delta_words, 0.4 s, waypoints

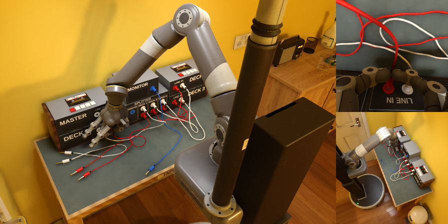R -216 942 997, -15 98 11, -78 -5 -62, 0, tips 0 -15 158, 30 125 157, 0 9 161, -30 125 157. Camera 996, 3 63 78, 100 -4 0

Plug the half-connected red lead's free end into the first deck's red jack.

R left 6 away 10 close 1t500504497i500494504m500492495r500494505
